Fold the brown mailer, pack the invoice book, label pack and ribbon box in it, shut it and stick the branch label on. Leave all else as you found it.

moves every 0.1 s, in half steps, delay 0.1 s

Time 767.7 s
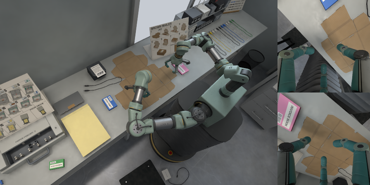C561 R598752448500600500424500435059t500454646i529517636m471517636e652710490 L530747378500600500443500582061t500547647i530483636m470483636e523712312

R533496499500502500500t500512488 L504504504500412500500t500488487i498501499m502501499
R533496499t500509497i497498498m503498498 L504504504500412500500t500490495i497502498m503502498
R533496499500502500500t500507500i488493493m512493493 L501504504499412501500t500491500i488507494m512507494e497506506
R531494498500502500500t500497502i499500500m501500500 L501504504499414501500t500502503i499500500m501500500
R531494498t500499496i502501501m498501501 L501502504499414501500t500501497i502499501m498499501
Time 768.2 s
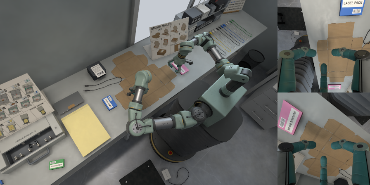C561 R604752448500600500424500436040t500471636i524514631m476514631e655711491 L530748379501600500408501539040t500530636i524486632m476486632e523714313

R531496498500504500500t500499497 L503504506501414501500t500502497e500502506
R533496499t500502497 L503504506500412500500t500499497
R533496499t500501499 L503504506500412500500t500499498
R533494499500502500500 L501502504500412500500t500499499e498504507
R531494498 L501502504500416500500
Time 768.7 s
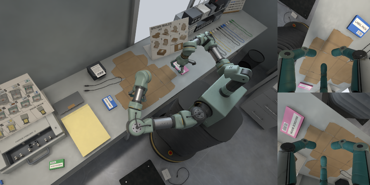C561 R609751447500600500422500437043t500470633i525514632m475514632e659711493 L530749380500600500401500483043t500530633i525485632m474485632e523714314

R527496499500502500500 L503502503501426501500
R524496499 L503502503500440500500
L503502503500460500500
hold
hold
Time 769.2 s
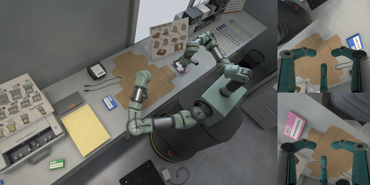C561 R614751447500600500422500438043t500470632i525514632m475514632e662711494 L530750380500600500419500441043t500530633i526485632m474485632e522716315

hold
L504496499
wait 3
L504496499
R504496499 L506494500
hold
hold
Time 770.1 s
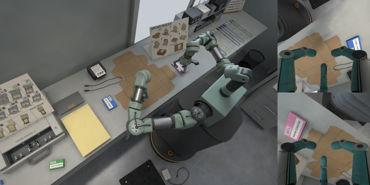C561 R614751447500600500422500438043t500470632i525514632m475514632e662711494 L530750380500600500422500438043t500530633i526485632m474485632e522716315

hold
hold
R505530526497500506500 L475528502503500497500
R506562552493500510500 L448562506507500493500
R509594578488500514500 L423592510510500487500
R509604589487500515500 L414604512512500486500
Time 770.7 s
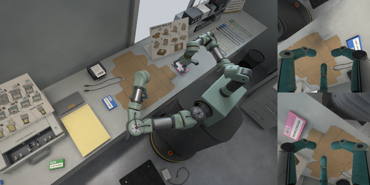C561 R614753449499600499422498438043t500470632i525514632m475514632e665714495 L527753381502600501422502438043t500530633i526485632m474485632e523718314

R509608592488500517500 L411606512512500486500
R509610589490500515500 L412610510513500487500
R506618572491500514500 L426616507511500489500
R505622554 L446622508509500492500
R502612531496502507500 L469612505
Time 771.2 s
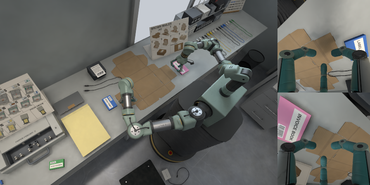C561 R615774466489599491423486438043t500470632i525514632m475514632e684731498 L511773383512599508422514439043t500530633i526485632m474485632e524728312

R500594514 L487594504
R501570504 L500570503
R501550499501500501500 L504550501
R501536499 L504534501501500501500
R501524499 L503524500
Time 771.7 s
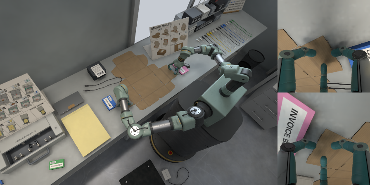C561 R614792469486598489423482439043t500470632i525514632m475514632e690742495 L507791384514598510423517439043t500530633i526485632m474485632e525737313

R501516499
hold
hold
L503498500
hold
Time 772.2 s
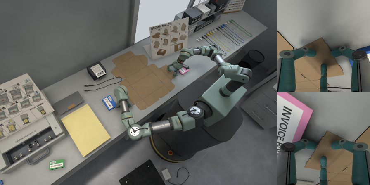C561 R614795469486599490423483439042t500471632i525514632m475514632e690744495 L507795384514598511423517439043t500530633i526485632m474485632e526738313

hold
Rt500499501
R501498501 L503500500
R501500501 L503502500
Rt500499500
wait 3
R496500501 L500500506
R493502501 L501498510
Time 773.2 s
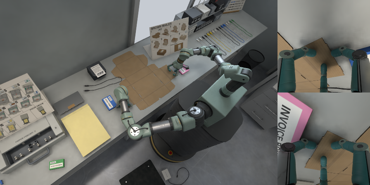C561 R614795469486599490423483439043t500470633i525514632m475514632e690744495 L507795385514599511423517439043t500529632i526485632m474485632e526739313

R487502498 L505498514
R486500494 L511498514t500501501
R487494493 L513494513
R489490491t500501500 L511490509t500501501
R493486493 L508486506
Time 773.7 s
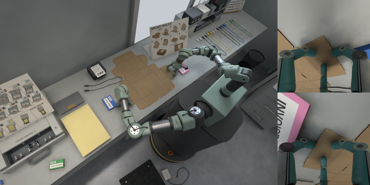C561 R612795469486599490423483439044t500468633i525514632m475514632e688744495 L508795387513599511423517439043t500530633i526485632m474485632e525739314

R497480494t500503499 L506480503
R499472496 L506472500
R499468496t500501500 L507466502
R497464494 L510462504
R493460493 L511458509
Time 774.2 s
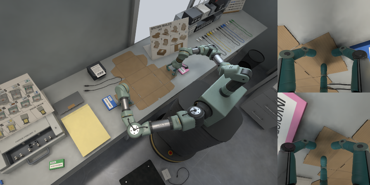C561 R611792468486598490423483439043t500471632i525514632m475514632e686742495 L509791388514598511423517439043t500530633i526485632m474485632e525738315

R489456489 L515456510
R485454484 L520454514
R478452480 L525454517
R473454476 L532454522
R468458473 L536456526
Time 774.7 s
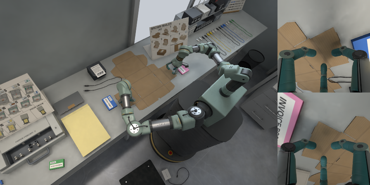C561 R608785466486598490423483439043t500471633i525514632m475514632e682738496 L511784390513599511423517439043t500530633i526485632m474485632e524735316

R465462470 L541462530
R462470467 L542468532
R461476466 L546476533
R461486466 L545484532
R462492467 L545492532
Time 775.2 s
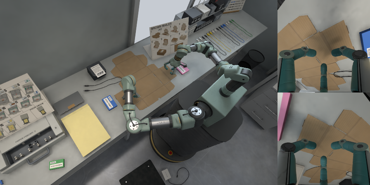C561 R601778460486599490423483439043t500471633i525514632m475514632e672735495 L519778396513599511423517439043t500530633i526485632m474485632e523733321

R465498470 L541498530
R469502474 L536502526
R478504480 L527504519
R487500487 L518500510
R494488494 L510486504
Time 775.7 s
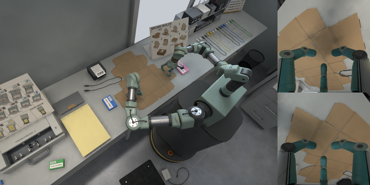C561 R594778455486599490423483439043t500471633i525514632m475514632e664735493 L525778401514599511423517439043t500530633i526485632m474485632e523734326

R500474497 L507472502
R506458503 L500458497
R513452507 L493452493
R513460507 L492460491
hold
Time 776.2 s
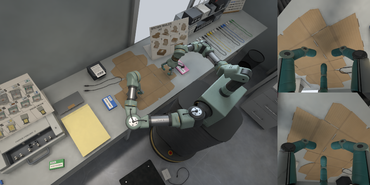C561 R594773455486598490423483439043t500471633i525514632m475514632e662733493 L525773401514598511423517439043t500530633i526485632m474485632e522732326

hold
L501494499
hold
hold
R480502534 L476502529
R457508567 L448508562
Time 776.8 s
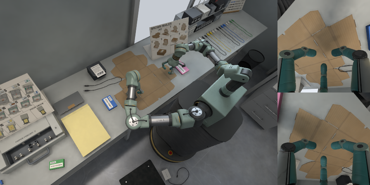C561 R595771456486598490423483439043t500471633i525514632m475514632e663731493 L525771400514598511423517439043t500530633i526485632m474485632e522730326

R435514597 L422514589
R426518611 L412516602
R425524612 L412524602
R431534607 L417534595
R444562586 L434560575
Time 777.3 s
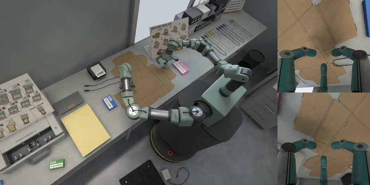C561 R582774473487598489423483439043t500471633i525514632m475514632e659729492 L510774416515598510423518439043t500530633i526485632m474485632e522729341

R461588563 L453588555
R477596536 L473596532
R488588520 L487590518
R493568504 L500568511
R493550496 L508550509
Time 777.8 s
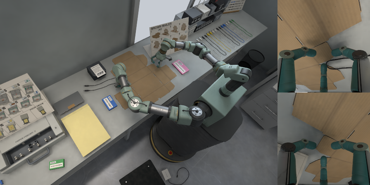C561 R576788483487598489423483439043t500471633i525514632m475514632e654735489 L502788425514598510423518439043t500530633i526485632m474485632e525734355

R492534491 L513532507
R492522491 L514520509
R489512489 L515508510
R489504489 L518504510
R494500491 L518498510t500499499
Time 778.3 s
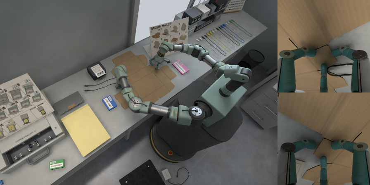C561 R574796483486598489423483439043t500471633i525514632m475514632e653739487 L504795427514598511423517439043t500531633i526485632m474485632e526738357

R503498500t500499500 L517498509
R511498506 L520498512
R515498510 L522498514t500497499
R518498510t500501500 L522498514
R517498509t500502500 L521496513t500496499
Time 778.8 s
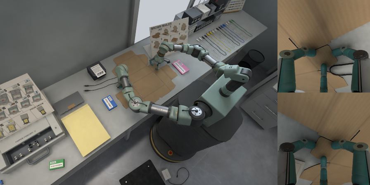C561 R574796483486599490423483439044t500469633i525514632m475514632e653739487 L506796429513599511423517439044t500532633i526485632m474485632e527739358

R510494504 L517492509
R506488500 L511486506
R501482499t500503500 L508480503t500495499
R500476497 L508476503
R499472496t500504499 L508472503t500495498
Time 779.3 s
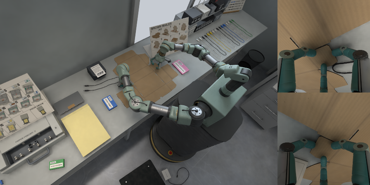C561 R575795484486599490423483439044t500468634i525514632m475514632e654739488 L508794431513599511423517439044t500531633i526485632m474485632e527739358

R497466494t500505498 L511468506
R493462490 L513462507t500495498
R490456487t500506497 L518456510t500495498
R485454484 L521454513
R480452480t500507497 L525452517
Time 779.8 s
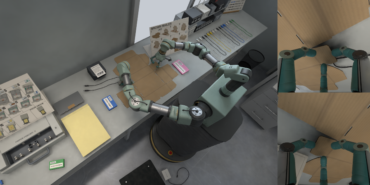C561 R575789484486599490423483439044t500468634i525514632m475514632e654735489 L509788431513599511423517439044t500531633i526485632m474485632e526736359

R472452474 L532452522t500495498
R468454470 L538454527t500495498
R461460466t500506499 L543460530
R458466463 L546466533
R455474460 L549472536
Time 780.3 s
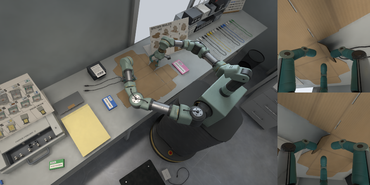C561 R569780480486599490423483439041t500473630i525514632m475514632e649730487 L514780435513599511423517439041t500527630i526485632m474485632e526731361

R454482458t500500501 L550480537t500500501
R455488460497500503500t500498502 L550486537503500497500t500501502
R455496460494500506500t500497503 L550494537506500494500t500502502
R455508460493500510500t500496503 L552508536507500490500t500503503
R454522458491500511500t500496503 L550522537509500489500t500503503e519540529
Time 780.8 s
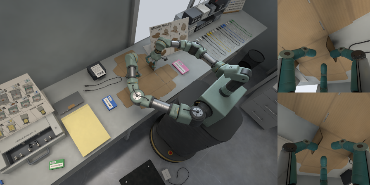C561 R561777473486598489423482439040t500475630i525514632m475514632e640727483 L522777442514598512423518439041t500526631i526485632m474485632e528730367

R458536463491500511500t500495503 L548534535509500489500t500504503
R464546468491500511500t500494504 L541546530509500489500t500506503
R471542476491500511500t500496502 L531546523509500489500t500504502
R480540480491500511500 L527542516509500489500
R486536486491502511500t500499500 L521538510509500489500
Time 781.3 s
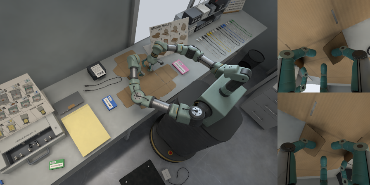C561 R553783467479597484425474440044t500469634i525514632m475514632e636734478 L530783448521596517424527440044t500531633i526485632m474485632e531738370

R492536489491502511500 L517534509510500490500
R493530490493500510500 L513530507509500492500t500500499
R496524493494500508500t500500499 L510524504
R499516496t500501499 L506514503504500496500
hold
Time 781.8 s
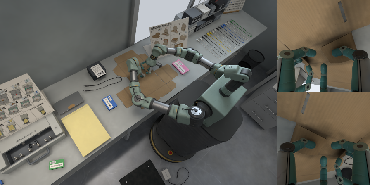C561 R550790464473594479426466442044t500468633i525514632m475514632e637741477 L533790450527594522426535442044t500531633i526485632m474485632e532744369

Lt500499500
R501498499499500501500t500501500
hold
hold
hold
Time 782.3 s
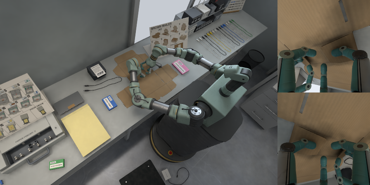C561 R550791464472593478427464442043t500470633i525514632m475514632e637742477 L533791451528593522427536442043t500530633i526485632m474485632e533745369

R504496499 L503496497499500501500
R507482502504500496500 L499482496496500504500
R513466507509500492500 L494466491493500510500
R522450514510500487500 L485450484490500513500
R532444522512500486500 L473446476488500514500
R545452532513500485500 L461450466487500515500
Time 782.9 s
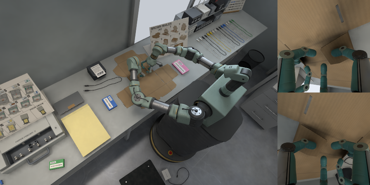C561 R551788465475595481426468441043t500470633i525514632m475514632e637739478 L532788450525595520426532441043t500530633i526485632m474485632e532742369

R555462539513500485500 L451462458487500515500
R560478545512500486500 L447476454488500514500
R559488543510500487500 L448488455490500513500
R543496533 L461494466
R527498519503500494500e508498506
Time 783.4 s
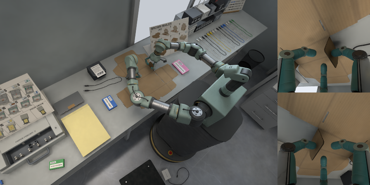C561 R562781473484598489423481439043t500470633i525514632m475514632e641731482 L522781442515598512423519439043t500530633i526485632m474485632e528734367

Re499504499
hold
hold
hold
R525456498506492500500 L499474490497500503500t500502501i503498502m497498502
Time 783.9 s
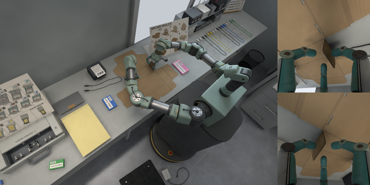C561 R564782475486598489423482439043t500470633i525514632m475514632e642731484 L520781440514598511423518439043t500530633i526485632m474485632e528733365

R548422492511486500500 L496452482496500507500t500506506i511494512m489494512
R567412460517478500500 L500432477494500508500t500513513i508495511m492495511
R575434419518476499500 L512428478493502510500t500511511i508495510m492495510
R572466382520474497500 L534446489491502511500
R567490362518474499500 L555470502491502511500
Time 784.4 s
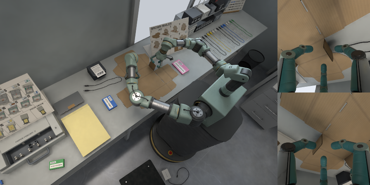C561 R571771471487599495428487431043t500470633i525514632m475514632e647724487 L519774437510599508422513439065t500541644i535480644m465480644e526727364

R563504352518476499500 L572494514491500511500t500501500
R561510348517476497500 L580506522493500510500
R560512347518476499500 L582512524491500508500
R559514348518476499500 L582518524493500507500
R550528351517476500500 L575530522493500507500
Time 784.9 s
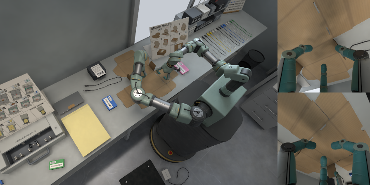C561 R584772441487599506442498419043t500470633i525514632m475514632e643723485 L532772440503600502421504439070t500543646i537479646m463479646e528725368

R537546355518474499500 L566544519
R519572364517474497500 L549560516
R504590378517476497500 L537568512500502503500
R496590401514478500500 L523564509
R493580424511484500500 L515556504
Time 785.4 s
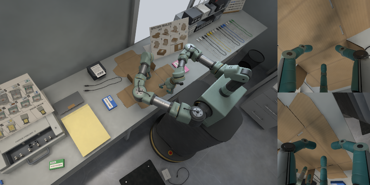C561 R589781418487598515454508412043t500470633i525514632m475514632e627726472 L542780443500600500421500439070t500543646i537479646m463479646e531731374

R494562453507488502500 L508546503500500500500
R496550479 L507542502
R496536496 L504534501
R499524504 L504528499
L504524499
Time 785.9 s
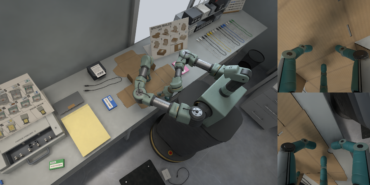C561 R587794409485597519461512409043t500470633i525514632m475514632e620733462 L544791444500600500421500439070t500543646i537479646m463479646e533737375

L503520500
L503520500
Ri501501501 L501520499
hold
L501520499t500499500m499499500
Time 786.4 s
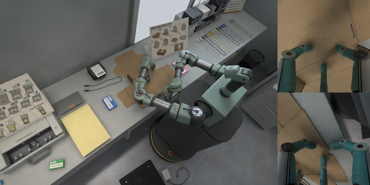C561 R587795409485597519461512409043t500470633i525515632m475514632e620734463 L544793444500600501421501439070t500543645i538479645m463479645e533739374

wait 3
Ri502501501 Li499499501m499499501
R499500501
hold
hold
Lm498499501
Li499499502
Lm498499502
hold
R500500503 Lm498498502
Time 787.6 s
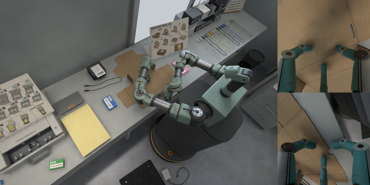C561 R587795409485597519461512409043t500470633i526515632m475514632e620734463 L544793444500600500421500439070t500543645i538479645m463479645e533739375

R497500508i501501502 Lt500498500
R494500514 Li498498501
R490500518i501501502 Lm497498501
R490502518
R490502518 Lm497498501
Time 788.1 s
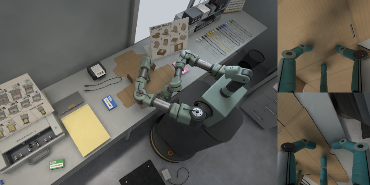C561 R586795410485597519461512409044t500470633i526515633m475514632e621734464 L544793444501600501421501439069t500543645i538479645m464479645e533739374

R491500517i500501501
R491498514
R496492510
R494488508 Li498498501m496497501
R496484507i498499500
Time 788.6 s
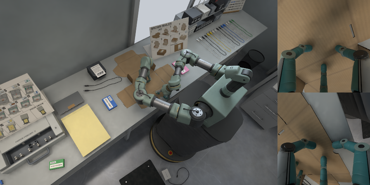C561 R584795412485597519461512409045t500470633i528517633m475514632e622733465 L544793444501600501421501439069t500543645i538479645m463479645e533739374

R494478508i497498499
R494472508i495497498
R493466513 Li498498502
R488462517i492495497 Lt500498501
R486460520i491495496
